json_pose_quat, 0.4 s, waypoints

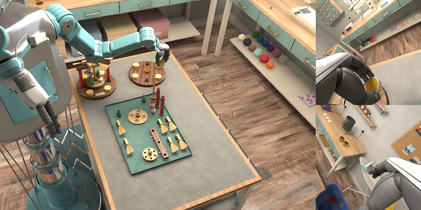R 440 -115 615, 0 0 -100, 100 -8 0, 96, tips 15 -12 123, 21 106 124, 4 106 125. L 227 644 239, 0 0 -100, 4 -100 0, 31, tips 15 -24 124, 24 -70 125, 7 -70 125. Base. Camera 966 -324 1208, -42 54 -73, 76 65 4
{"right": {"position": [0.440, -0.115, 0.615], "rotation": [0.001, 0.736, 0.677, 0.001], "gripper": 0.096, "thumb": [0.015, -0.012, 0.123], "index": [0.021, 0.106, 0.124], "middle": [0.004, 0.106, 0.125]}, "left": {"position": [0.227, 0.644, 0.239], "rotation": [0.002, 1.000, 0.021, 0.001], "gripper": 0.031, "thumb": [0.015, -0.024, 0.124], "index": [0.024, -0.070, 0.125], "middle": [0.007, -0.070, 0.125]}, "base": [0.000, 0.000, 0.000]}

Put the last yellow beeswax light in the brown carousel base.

{"left": {"position": [0.145, 0.736, 0.241], "rotation": [-0.003, 1.000, 0.013, 0.001], "gripper": 0.017, "thumb": [0.016, -0.031, 0.123], "index": [0.024, -0.066, 0.125], "middle": [0.006, -0.067, 0.124]}}
